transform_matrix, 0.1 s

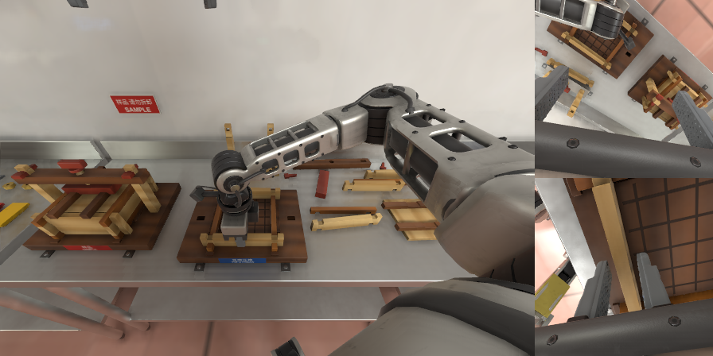R 369 -83 71, 0 0 -100, 91 -42 0, 28. L 402 -38 504, 0 0 -100, 0 100 0, 110. Base. Head -25 42. Camera 116 -35 489, 67 -32 -67, -42 -91 0
right matrix: 0.420 0.907 -0.001 0.369 0.907 -0.420 -0.001 -0.083 -0.001 0.000 -1.000 0.071; gripper: 0.028
left matrix: -1.000 -0.001 -0.001 0.402 -0.001 1.000 0.000 -0.038 0.001 0.000 -1.000 0.504; gripper: 0.110
base: 0.000 0.000 0.000
head: -0.438 0.732

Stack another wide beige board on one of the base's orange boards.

right matrix: 0.421 0.907 -0.001 0.369 0.907 -0.421 -0.001 -0.083 -0.002 -0.001 -1.000 0.090
left matrix: -1.000 -0.001 0.000 0.402 -0.001 1.000 -0.001 -0.038 0.000 -0.001 -1.000 0.504
